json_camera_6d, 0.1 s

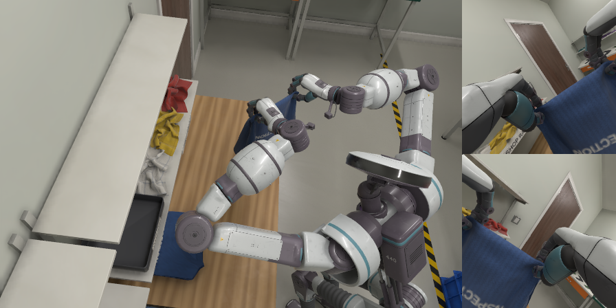R 262 -244 1414, -43 16 89, -54 -83 -11, 2, tips 25 50 151, 29 74 154, 6 72 154. L 99 -145 1333, -35 12 93, 43 90 5, 1, tips 22 -51 151, 30 -72 154, 5 -72 154. Base. Camera 2194, 7 -58 -81
{"right": {"position": [0.262, -0.244, 1.414], "rotation": [-0.724, 0.530, -0.441, -0.542, -0.833, -0.113], "gripper": 0.002, "thumb": [0.025, 0.050, 0.151], "index": [0.029, 0.074, 0.154], "middle": [0.006, 0.072, 0.154]}, "left": {"position": [0.099, -0.145, 1.333], "rotation": [0.830, -0.420, 0.366, 0.434, 0.900, 0.048], "gripper": 0.001, "thumb": [0.022, -0.051, 0.151], "index": [0.030, -0.072, 0.154], "middle": [0.005, -0.072, 0.154]}, "base": [0.000, 0.000, 0.000]}

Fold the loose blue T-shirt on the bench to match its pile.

{"right": {"position": [0.261, -0.244, 1.414], "rotation": [-0.724, 0.531, -0.439, -0.542, -0.833, -0.114], "gripper": 0.000, "thumb": [0.024, 0.068, 0.144], "index": [0.030, 0.060, 0.149], "middle": [0.006, 0.067, 0.151]}, "left": {"position": [0.099, -0.145, 1.332], "rotation": [0.831, -0.421, 0.364, 0.434, 0.900, 0.049], "gripper": 0.000, "thumb": [0.024, -0.068, 0.144], "index": [0.029, -0.057, 0.148], "middle": [0.006, -0.065, 0.150]}, "base": [-0.005, -0.003, 0.075]}
